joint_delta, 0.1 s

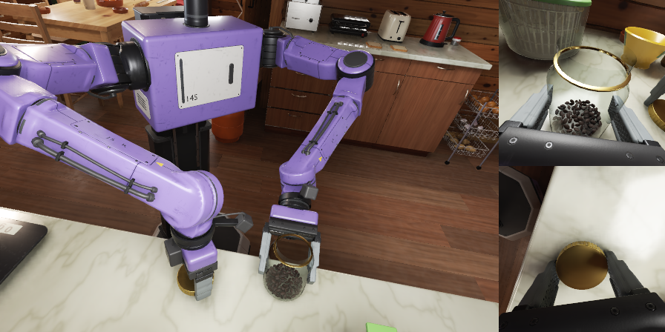R joints -60 133 -134 103 84 78 -60, 503 -247 14, 0 0 -100, 99 -13 0, 68. L joints 96 16 59 92 -18 31 108, 604 -109 44, 66 -67 -34, -72 -70 -1, 82. Torso joints 730. Camera 780 -373 523, -61 50 -62, 58 81 9

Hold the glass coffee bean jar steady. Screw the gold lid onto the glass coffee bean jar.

R552497508503517556326482 L505495499503506502498480
